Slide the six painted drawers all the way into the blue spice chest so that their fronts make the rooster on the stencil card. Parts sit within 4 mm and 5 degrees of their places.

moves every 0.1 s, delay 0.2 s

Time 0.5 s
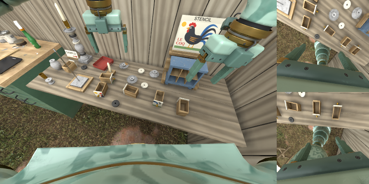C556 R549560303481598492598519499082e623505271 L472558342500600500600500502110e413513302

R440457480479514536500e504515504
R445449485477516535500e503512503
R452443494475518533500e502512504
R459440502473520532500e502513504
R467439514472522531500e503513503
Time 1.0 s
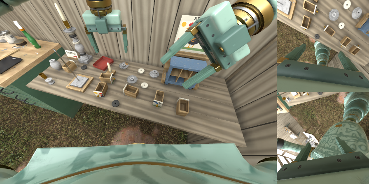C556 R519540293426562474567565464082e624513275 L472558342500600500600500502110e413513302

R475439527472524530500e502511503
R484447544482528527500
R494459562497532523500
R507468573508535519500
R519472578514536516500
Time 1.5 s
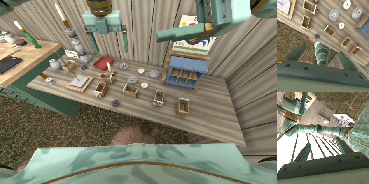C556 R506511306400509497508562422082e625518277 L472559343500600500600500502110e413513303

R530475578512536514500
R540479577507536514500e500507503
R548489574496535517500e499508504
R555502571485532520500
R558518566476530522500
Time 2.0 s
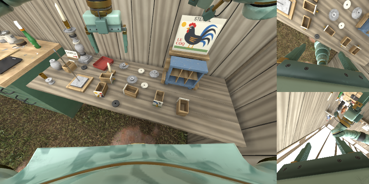C556 R519498345418480554448566446082e625521278 L472558343500600500600500502110e413513303

R559534562470529522500
R559550553466530520500
R559561543464530518500
R558570531464529515500
R556577519463528513500
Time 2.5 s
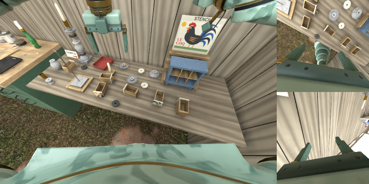C556 R548514377463496593408516464082e624522280 L472558342500600500600500502110e413513302

R552582504461528511500e495494505
R547584489459527509500e494494506
R540584474457525507500e494494506
R532583460455522507500e493497508
R522575446453519506500e493497508
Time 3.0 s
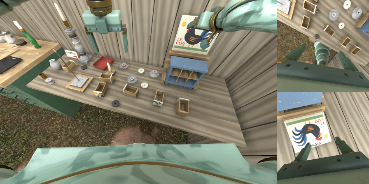C556 R575554381503555583402486512082e622520282 L472558342500600500600500502110e413513302

R513567433450515507500e492498509
R501552425449510508500
R491537421449504510500
R484520427454498512500
R482506438461492513500
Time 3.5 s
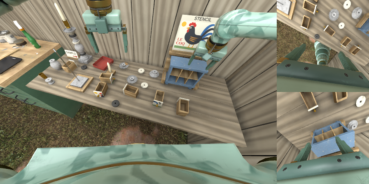C556 R581589351506599512410500544082e619520285 L472558342500600500600500502110e413513302

R489503457471489512500
R499508477482490511500
R503518489491494508500
R502525494
R500538493499499501500
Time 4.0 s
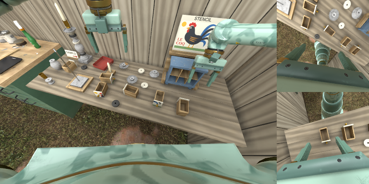C556 R577594328490591461404502529082e617523289 L472558342500600500600500502110e413513302

R498551491
R497557490
R497553491501500500500e496524505 L500500500
R498542493
R499530495
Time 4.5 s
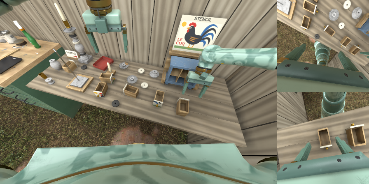C556 R576618324488590458404500528082e617536291 L472558342500600500600500502110e413513302

R499518497
hold
hold
R500499499
hold
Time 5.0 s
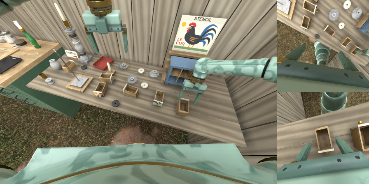C556 R576629322488591459404500528082e615542292 L472558343500600500600500502110e412513302

R500507501
R500519503501500501500
R500529503
R499534501
R498531498
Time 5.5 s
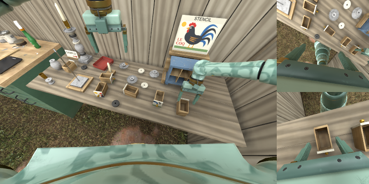C556 R576635323488591460404499528082e614545293 L472558343500600500600500502110e413513302

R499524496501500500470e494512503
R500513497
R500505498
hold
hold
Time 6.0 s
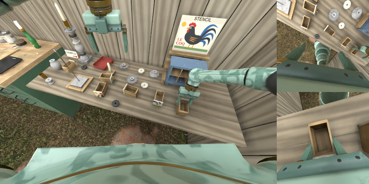C556 R575646323487591460404499528057e611552295 L472558343500600500600500502110e413513303

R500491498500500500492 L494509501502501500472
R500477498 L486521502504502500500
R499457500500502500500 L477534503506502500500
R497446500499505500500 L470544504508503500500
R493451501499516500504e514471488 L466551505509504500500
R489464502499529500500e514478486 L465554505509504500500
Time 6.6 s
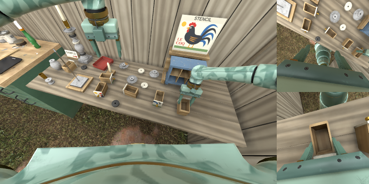C556 R575637322487591461404499529058e614547293 L467566343500600505600500500082e406519301

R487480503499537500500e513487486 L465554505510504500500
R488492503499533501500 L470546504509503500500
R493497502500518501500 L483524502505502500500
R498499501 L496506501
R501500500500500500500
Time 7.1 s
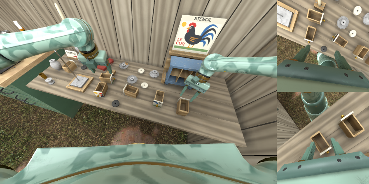C556 R570621324471591470427499569052e621538286 L450593346502598521600500493082e390539293

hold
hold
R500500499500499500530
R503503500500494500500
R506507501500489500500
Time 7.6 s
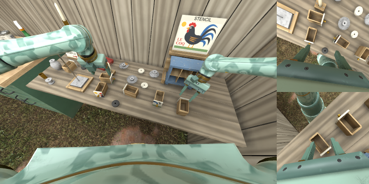C556 R570621324469591471431499572052e621538286 L449595346502598522600500492082e389540293

R509511502500483500500
R510514503500478500500
R511516503500476500500
R511518502500477500500
R508526499500483500500
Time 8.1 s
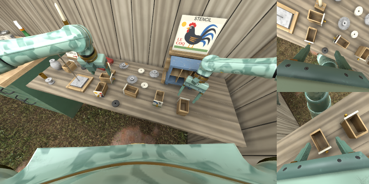C556 R573626325476591465416499554082e618541289 L449595346502598522600500492082e389540293

R504534496501490500500e490516507
R500533495
R499528495
R499521495
R499515497500500499470
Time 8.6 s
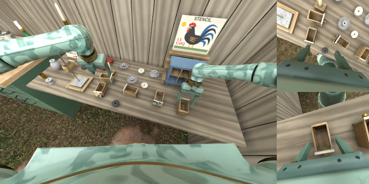C556 R576640324485591460405498531082e612549294 L449595346502598522600500492082e389540293

R499508499
R500502499
R500499499
hold
R500499500500500500492
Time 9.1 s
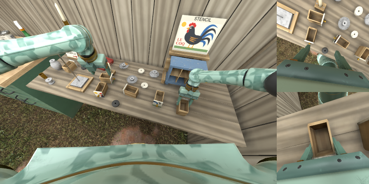C556 R576647323486591460405499531057e611553295 L449595346502598522600500492082e389540293

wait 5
R500499499
hold
hold
hold
R500488500 L494509500502501500500
R500474500 L487519501504502500500
R500457500500501500500 L479532502506502499500
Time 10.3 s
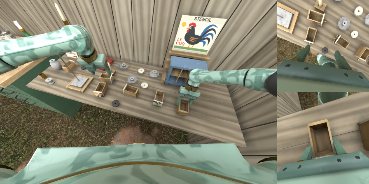C556 R576647323486591460405499531057e611553294 L449595346502598522600500492082e389540293

R498447499500505500500e514469492 L472541504507503499500
R493451500500516501500 L468548504508503499500
R489463502499528501500 L468548504509503499500
R486479504499536501500 L472542504508503499500
R486491504499538500500 L477535503507503499500
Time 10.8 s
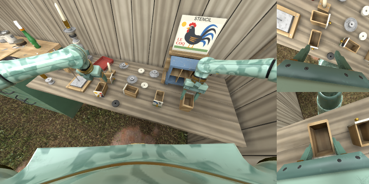C556 R575626323482591463408499540057e618541290 L438612348504595531599500488082e382551284

R485497505500539500500 L482526502505502500500
R486497505500539500500 L487519501504501500500
R487497506500539500500 L493509501
R488497506500539500500
R488497506500539501500 L500499500
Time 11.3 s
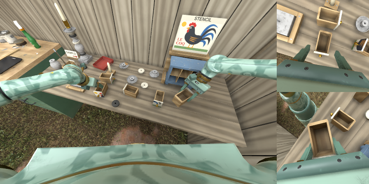C556 R568620326462591481454499589057e624538282 L427628350506591541599500484082e377558275

R488496506500539501500
R489497505500539500500e506500490
R489496506500540500500e504502493
R490497506500540500500e501499499
R491497505500540500500e498498504
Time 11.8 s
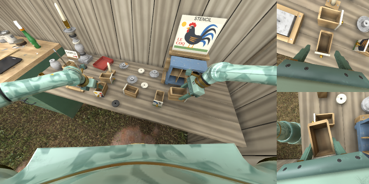C556 R561619329459591510522499598057e628537276 L427629350507591542599500484082e377558275

R491496505500539500500
R492496505500539500500 L500499500
R492497505500539500500
R493497505501538500500
R494497504501534501500
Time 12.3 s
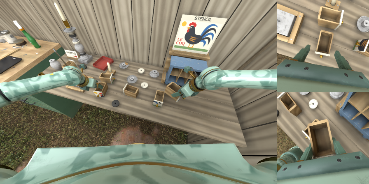C556 R557617332474591534580500561057e627537279 L427629350507591542599500484082e377558275

R495497502500528501500
R497498501500521500500
R498499501500516500500
R499499500500509500500
hold
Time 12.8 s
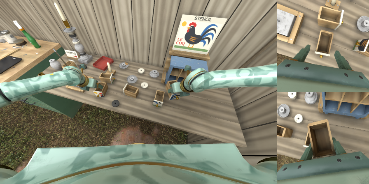C556 R554616333495590543599500510057e619539288 L427629350507591542599500484082e377558275

hold
hold
L503512504500501500500
L505525508
L506534509500501499500
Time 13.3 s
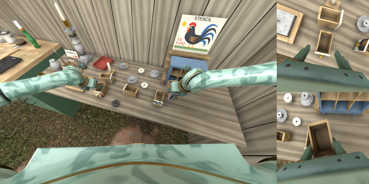C556 R553616333499590543600500503057e618539290 L427629350507591542599500484082e377558275

L504535510501501499500e514515509
L503530507
L501521504501500500470
L500511501500500500500
L500502501
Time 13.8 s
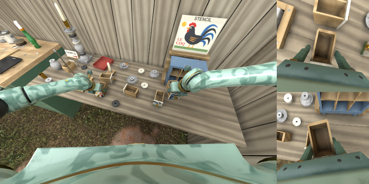C556 R554616334499590543600500503057e618539290 L429646355508590542598499482080e383566279

hold
hold
R490493506500495500500 L500488499500500500492
R479485513500489500500 L500473499
R466475521500482500500 L501453498500499500500
R458469526500476500500 L505442493500498500500
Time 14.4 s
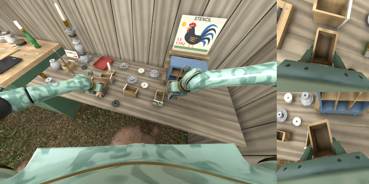C556 R552616334497590543600500505057e617538291 L429646355508590542598499483058e384566280

R458467526500476500500 L514446477500495500500
R463471523500479500500e478484516 L523459461499491500500
R471478517500483500500e482487512 L526475454499489501500e496491498
R480484512500488500500 L525485457500490501500e501495503
R490492506500494500500 L520491466500492500500
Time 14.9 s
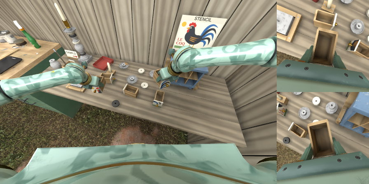C556 R533601346483591538591500541057e607531299 L434622346505590543599499490058e378557277

L514495476499495500500
L508497487499497500500
hold
hold
hold
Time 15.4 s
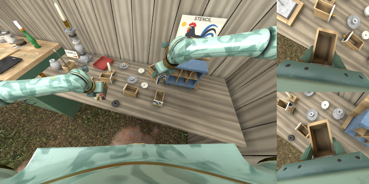C556 R528598349479591536586500551057e603529302 L443617331499591542600500502058e378556278

L500499499 B500501497
B501503490
B503506479
B505509467
B507513456
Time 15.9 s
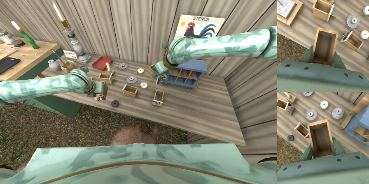C556 R528598349479591536586500551057e603529302 L443617331499591542600500502058e378556277

B509516446
B510518437
B511520430
B512521424
B513522420
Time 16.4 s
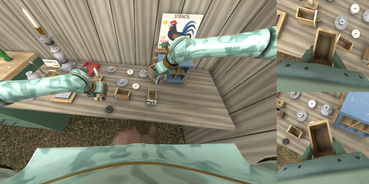C556 R528598349479591536586500551057e602529304 L443617331499591542600500502058e378556275

B514523418
B514524418
B513523419
B512522422
B512521426
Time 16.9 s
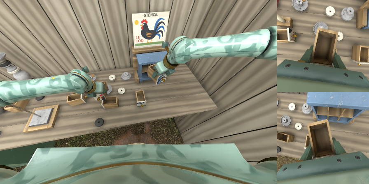C556 R528598349479591536586500551057e602529304 L443617331499591542600500502058e378556274

B511519432
B510517439
B508515448
B506512459
B504509470
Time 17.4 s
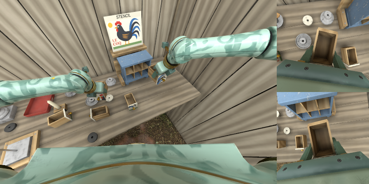C556 R528598349479591536586500551057e602529303 L443617331499591542600500502058e378556275

B503506481
hold
hold
hold
hold
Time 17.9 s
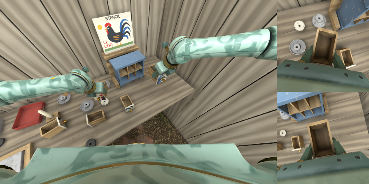C556 R528598349479591536586500551057e603529301 L443617331499591542600500502058e379556278

hold
R499501501
R495508507
R489517515
R482529526501499501500
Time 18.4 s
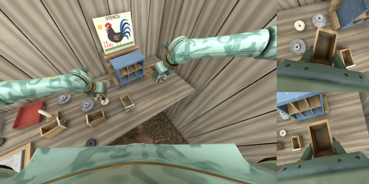C556 R527598350479591536586500551057e603529302 L443617331499591542600500502058e378556278

R477535535
R476531537501499501500
R477520534
R482509528
R487503521
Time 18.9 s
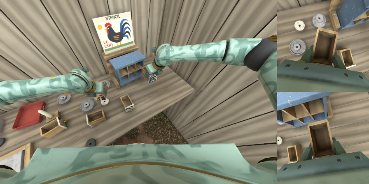C556 R517613365477591535586501552057e590539309 L443617331499591542600500502058e379556278

R493500511
hold
R500499500
hold
R500499500
R498499503
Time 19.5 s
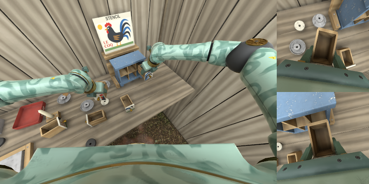C556 R513615373477590536586501552057e580543312 L443617331499591542600500502058e378556278

R496499506500500501500
R496499506
R497499505
R496499506
R495499507
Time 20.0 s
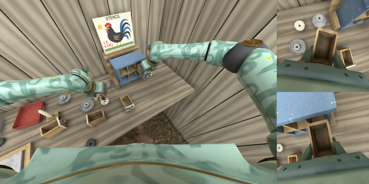C556 R511614375476590536586502551057e579544312 L443617331499591542600500502058e379556278

R494499510
R492499513501500500500
R491499515
R491499515
R492498513
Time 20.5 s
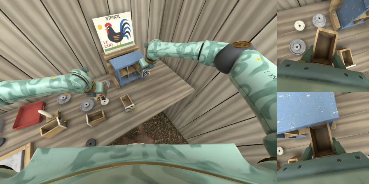C556 R508615380476590536586502552057e573545313 L443617331499591542600500502058e378556278

R494498509
hold
R499499501
hold
hold
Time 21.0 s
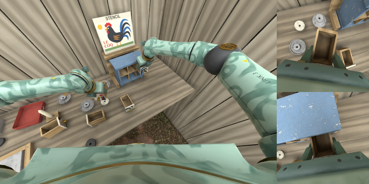C556 R505615385477590536586501551057e566547314 L443617331499591542600500502058e379556278

R500499500500500500521
hold
R500499499
hold
R502499498
R508500488e515492500
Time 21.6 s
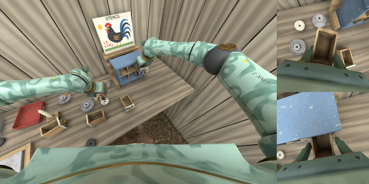C556 R505614385477590536586502552078e565547314 L443617331499591542600500502058e379556278

R514501477
R518501470
R518501469499500500500
R512501478
R505501490499500500462
